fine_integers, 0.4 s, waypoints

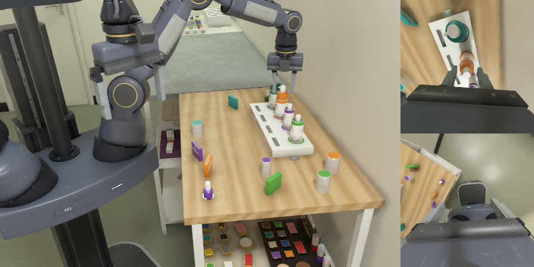R 373 56 309, 0 0 -100, 0 -100 0, 110. L 263 669 129, 0 0 -100, 82 57 0, 47. Base. Camera 925 -224 564, -69 54 -48, 64 76 -5
37326,5639,30937,31396,-2,-36,11000,26256,66894,12931,-14611,-27800,24,4741,0,0,0

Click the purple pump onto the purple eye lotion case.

37239,5587,30892,31408,-2,-18,11000,27391,62025,17931,-16769,-26550,11,4041,2,74,-11
